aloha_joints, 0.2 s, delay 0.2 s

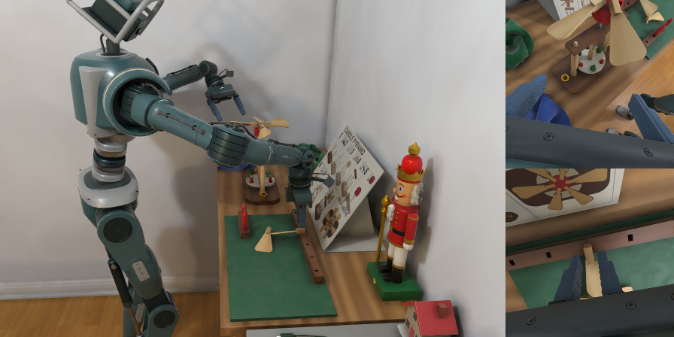R joints 74 65 -97 90 79 -65 48, 468 -399 79, 8 -2 -100, -34 -94 -1, 22. L joints 44 51 -36 111 88 -75 -28, 466 153 258, 21 -64 -74, -95 -32 0, 110. Torso joints 486. Base. Camera -176 -1421 773, 39 83 -40, 91 -42 1
[0.760, 0.885, -0.623, 1.940, 1.540, -1.304, -0.484, 1.00, 1.291, 1.134, -1.690, 1.568, 1.384, -1.134, 0.837, 0.20, 0.486, 0.000, 0.000, 0.000]

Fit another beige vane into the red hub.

[0.760, 0.885, -0.623, 1.940, 1.540, -1.304, -0.484, 1.00, 1.265, 1.114, -1.694, 1.546, 1.374, -1.107, 0.840, 0.20, 0.486, 0.000, 0.000, 0.000]
